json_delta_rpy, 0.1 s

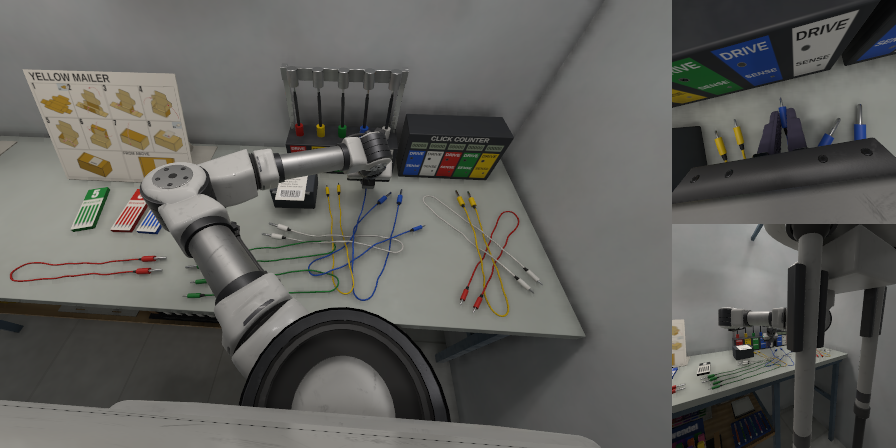R 795 -51 40, 51 -2 -86, -1 -100 2, 10. Base. Head 4 54. Camera 243 5 574, 59 4 -81, 6 -100 0

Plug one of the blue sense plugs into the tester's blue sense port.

{"arm": {"position": {"x": 2.5, "y": 0.7, "z": 0.5}, "grip": 0.00}}
